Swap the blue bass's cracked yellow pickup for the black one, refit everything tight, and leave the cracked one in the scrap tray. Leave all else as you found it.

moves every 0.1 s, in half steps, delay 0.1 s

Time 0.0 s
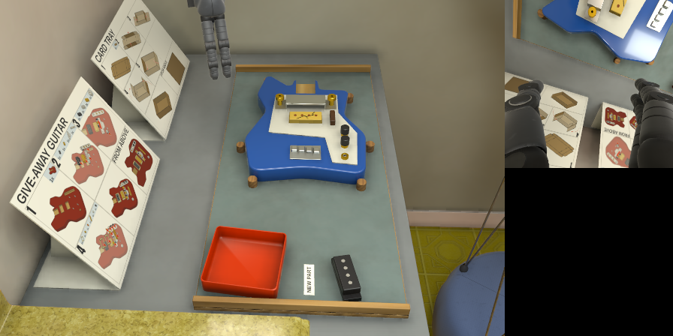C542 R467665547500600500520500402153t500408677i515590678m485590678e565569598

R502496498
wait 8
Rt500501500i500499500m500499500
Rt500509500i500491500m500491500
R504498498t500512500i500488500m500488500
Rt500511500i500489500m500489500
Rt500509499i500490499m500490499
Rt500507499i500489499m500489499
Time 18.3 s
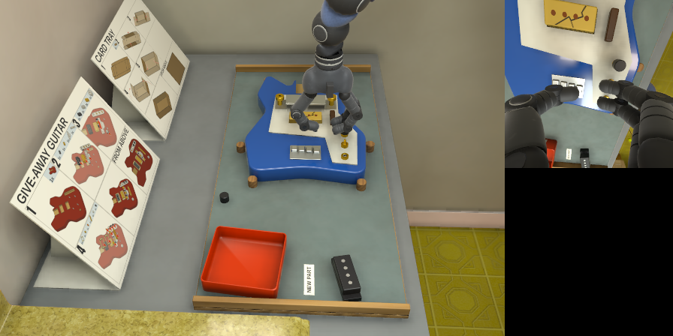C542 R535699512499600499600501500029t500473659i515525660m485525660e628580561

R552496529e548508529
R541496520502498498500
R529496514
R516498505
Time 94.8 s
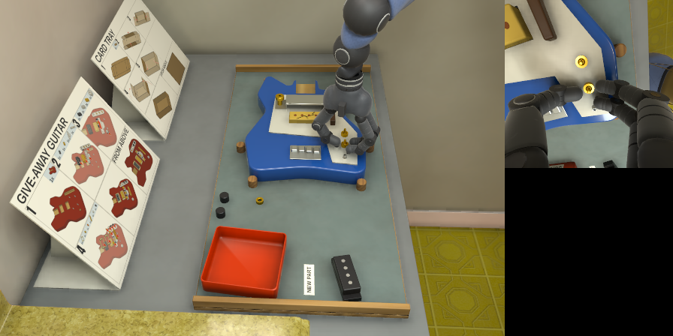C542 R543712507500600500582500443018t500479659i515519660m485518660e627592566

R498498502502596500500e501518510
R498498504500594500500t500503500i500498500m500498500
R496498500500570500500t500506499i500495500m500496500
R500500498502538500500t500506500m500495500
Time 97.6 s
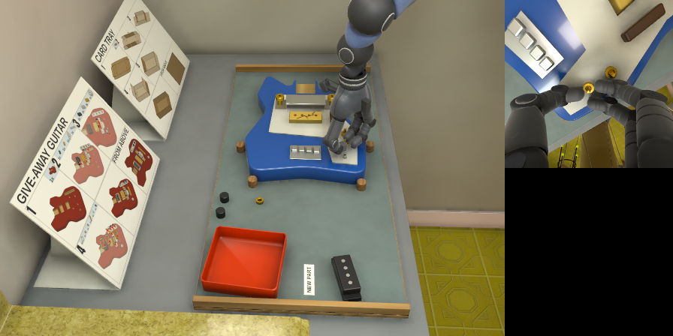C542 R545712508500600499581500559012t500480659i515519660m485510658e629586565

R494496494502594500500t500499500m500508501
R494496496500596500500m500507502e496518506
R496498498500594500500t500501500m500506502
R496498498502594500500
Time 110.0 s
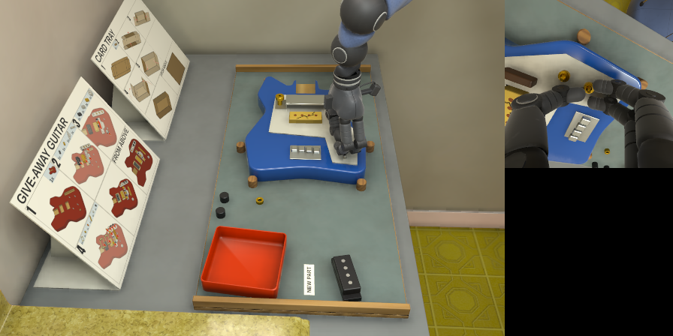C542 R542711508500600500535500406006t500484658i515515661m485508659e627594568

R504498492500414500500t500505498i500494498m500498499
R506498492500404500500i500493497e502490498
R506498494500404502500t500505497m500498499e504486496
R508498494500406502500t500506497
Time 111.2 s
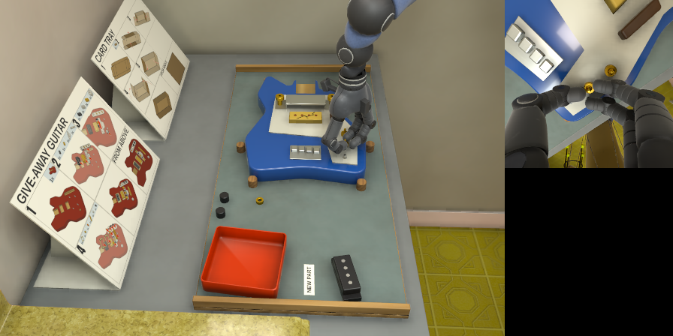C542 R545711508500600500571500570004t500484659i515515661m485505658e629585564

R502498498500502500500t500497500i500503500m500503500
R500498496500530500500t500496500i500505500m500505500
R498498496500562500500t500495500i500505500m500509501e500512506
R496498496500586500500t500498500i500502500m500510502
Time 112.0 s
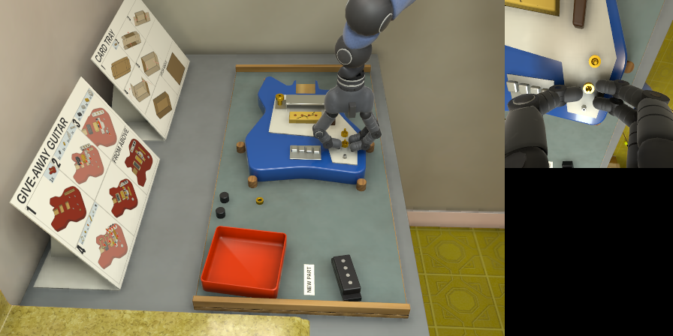C542 R543711507500600500599500484017t500479659i515519660m485518659e627590566

R496498500500598500500e498518506
R496498500500588498500t500507500i500495500m500496501
R498496498502558498500
R500498498502528500500i500495500m500495500
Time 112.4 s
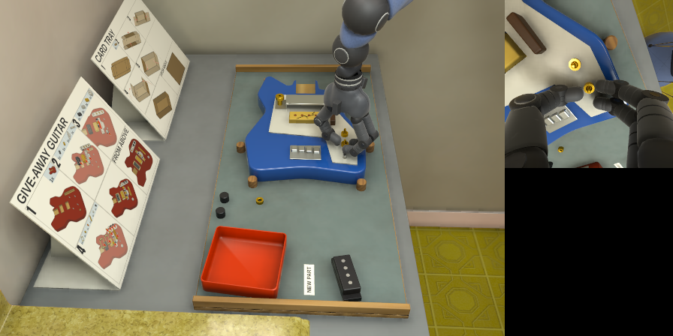C542 R542711508500600500571500430011t500483659i515516660m485516660e627592567

Rt500499500i500495500m500495500
R502498498500502500500i500500499m500495500
Rt500499499i500500499m500495500
Rm500495500
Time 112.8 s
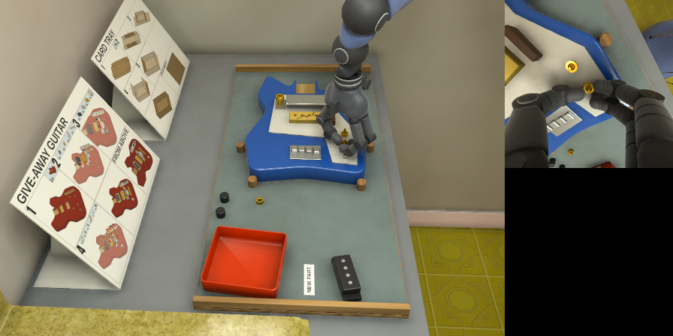C542 R542711508500600500568500427008t500482659i515515660m485510660e627593567

R500496496500496500500t500502499i500497499m500500499
R502496496500488500500t500503499i500496499m500500499
R504496496500472500500
R504496496500440502500i500496499e504492498
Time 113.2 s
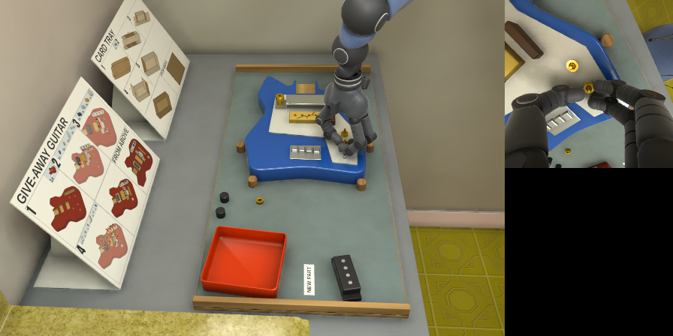C542 R543711508500600500575500434007t500483659i515515660m485509659e627592567

R506498496500414502500t500504499
R508498496500404500500t500504498i500495498m500499499e504490496
R508498496498404500500e504490496
R508498498498404500500t500505497m500498499e506490498
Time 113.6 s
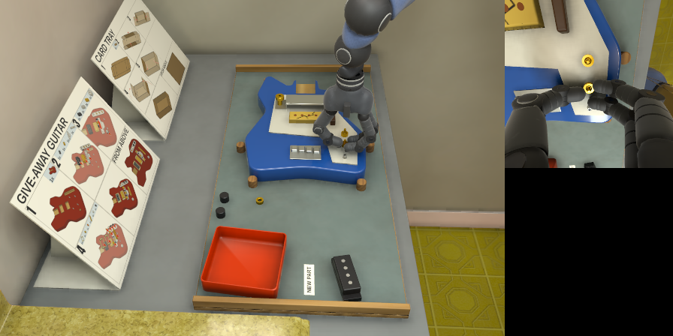C542 R544711507500600500600500506006t500483659i515515660m485508659e628589565

R508498500500402500500t500506497i500494497e504490498
R508498500500404500500m500498499e504490496
R506498500500412500500t500504498i500496498e506492498
R504498500500438500500t500501499i500499499m500501500
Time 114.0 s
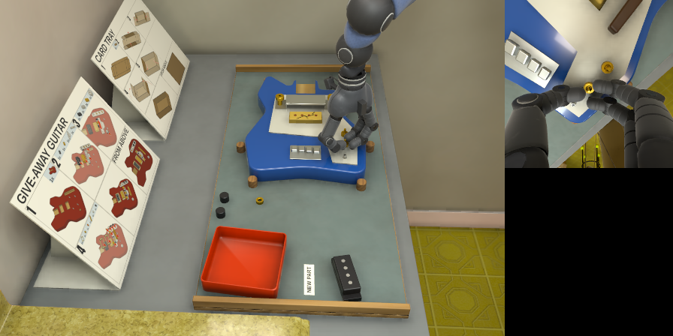C542 R545711508500600500574500567005t500484659i515515660m485507658e629586564

R504498500500468500500t500499500i500501500m500502501
R502498498500498500500t500497500i500503500m500504501
R500498496500528500500t500496500i500504500m500505500e500506504
R498498496500562500500t500495500i500504500m500505500
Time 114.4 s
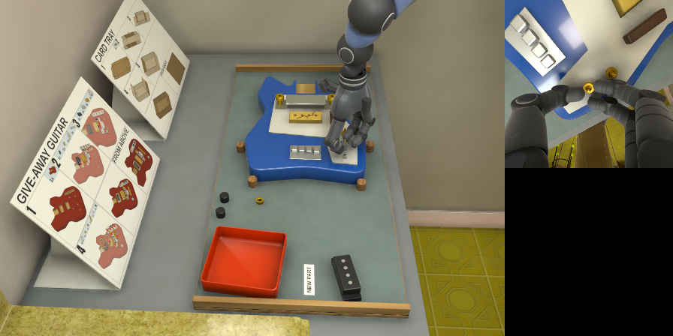C542 R545711508500600500579500561012t500480659i515518660m485511658e629586564

R496498494500586500500t500498500m500508501e498516508
R494498494502594500500i500501500
R494496496502596500500t500501500m500505501
R494498498500596500500e498518508
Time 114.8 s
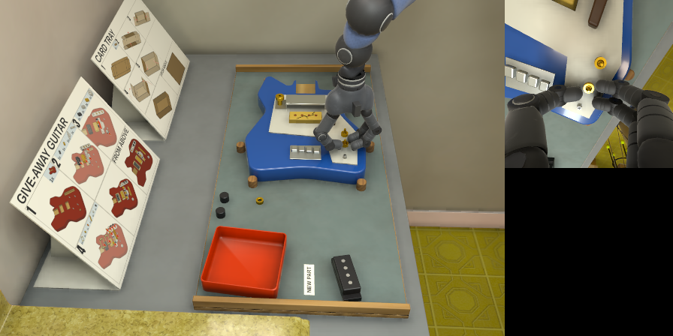C542 R544711507500600500600500505017t500479659i515519660m485517660e628589566

R496498500500596500500
R496496500502596500500m500501500
R496498500502596498500e496518506
R496498500500596498500
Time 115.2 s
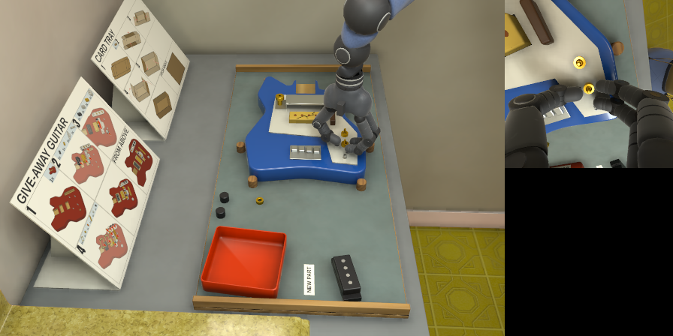C542 R543711508500600500578500437017t500479659i515519660m485519660e627592567

R496496500502596500500e500518508
R498496502502586500500t500505500i500495500m500495500
R500498500500556500500e500510504
R500498500500528500500t500505500i500495500
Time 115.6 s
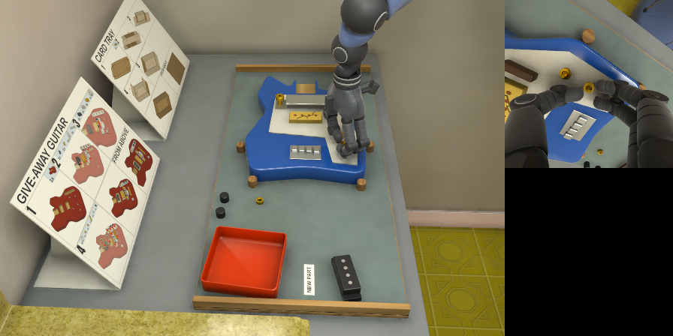C542 R542711508500600500529500404011t500483659i515516660m485516660e627595568

R500496498500510500500t500499500i500495500m500495500
Ri500500499m500495500
Ri500500499
Rm500495500
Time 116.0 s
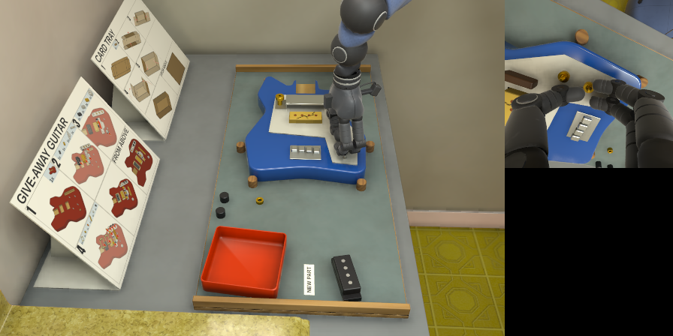C542 R542711508500600500524500403009t500482659i515515660m485511660e627595568

R502498498500498500500t500502499i500498499m500500499
R502498496500488500500t500504498i500496499m500500499
R502496496500470500500
R502496494500440500500
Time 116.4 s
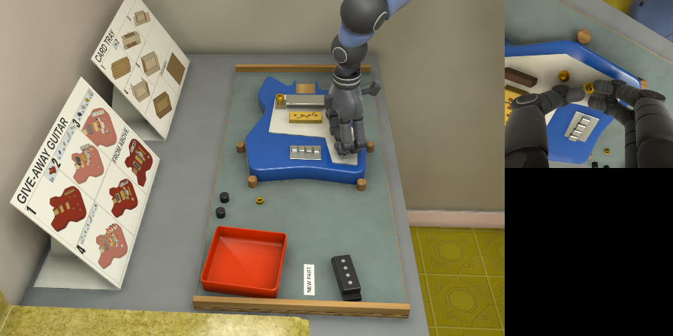C542 R542711508500600499535500406007t500483658i515515661m485509659e627595568

R504498492500414500500i500496498m500499500e498488494
R506498492500404502500i500495498e502484494
R506498494500404502500t500504498m500498499e504488496
R506498496500406500500t500505498i500494497
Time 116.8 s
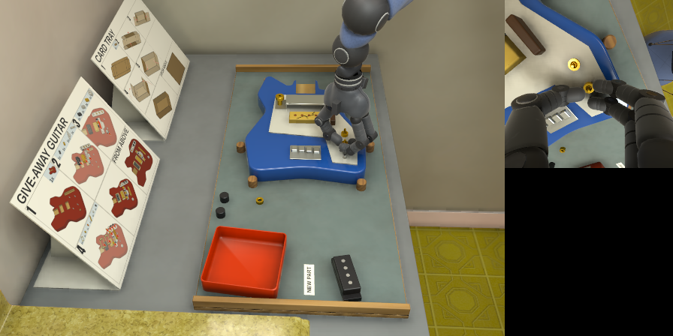C542 R543711507500600500590500457006t500483658i515515661m485508659e627591566

R506498496500404500500m500498499e502490496
R506496496498406500500
R508494498498406500500e508490498
R508494500500406502500t500506497i500493497m500499500e510486499
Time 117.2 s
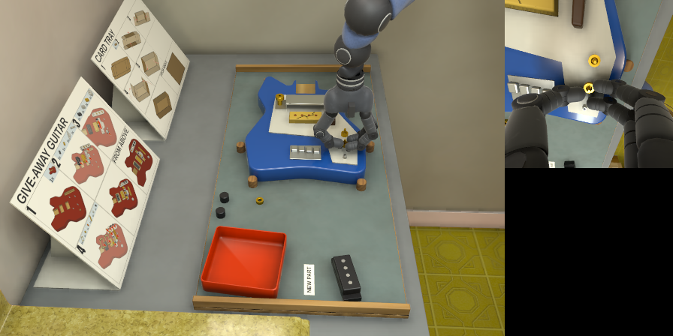C542 R544711507500600500596500527005t500483659i515515661m485507658e628588565

R506492500500406502500e508486498
R506492500500416500500e506490498
R504494500500440500500e504496498
R502496500500466500500
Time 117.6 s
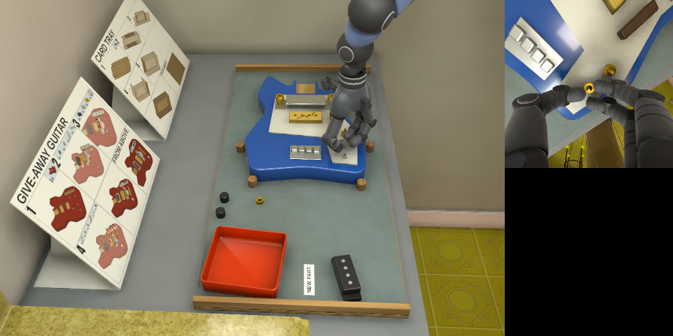C542 R545710508500600500569500572005t500484659i515515661m485506658e629585564

hold
R502498498500498500500
hold
hold
R500476498
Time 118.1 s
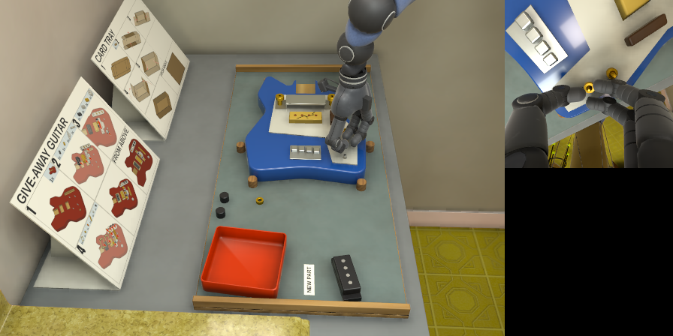C542 R545710508500600500567500574005t500484659i515515661m485506658e629585564

R496456494500502500500
R473458474500514500500t500504498
R449472451500526500500e444484463
R430488436500534500500i500492496e423490451
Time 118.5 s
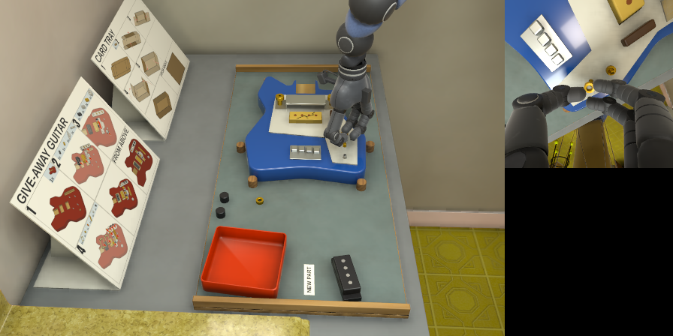C542 R541703505500600500572500570005t500484659i515515661m485506658e625581560

R422494429502538500500
R424498430502538500500
R424498430500538500500
R424498432500538502500e423514446
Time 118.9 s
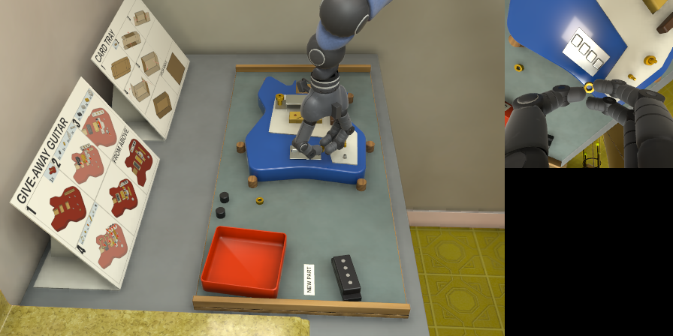C542 R522703488501600500590499543005t500484659i515515661m485506658e606581548

R422496429500538502500e425512442
R422496427500538502500e427516440
R424498430500538502500e429520440
R422500429500538502500
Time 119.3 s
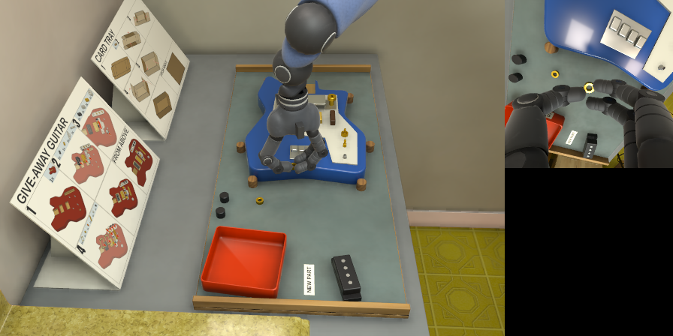C542 R507703475501600500598499519005t500484659i515515661m485506658e589584534

R426506434502536502500
R445532449502528502500
R468554468500518502500
R487562485
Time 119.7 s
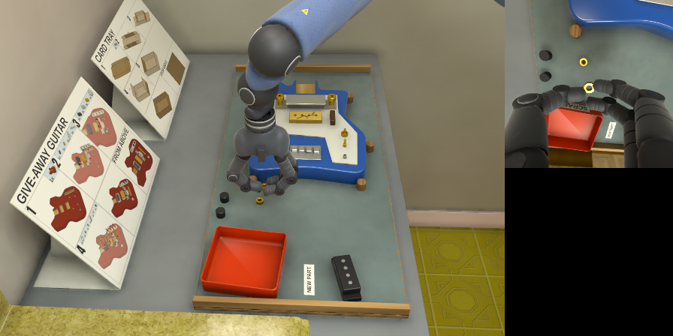C542 R492708463501600500600499495005t500484659i515515661m485506658e577591523

R498558494500502502500e482538499
R502546498e488528501
R502532498
R502514498
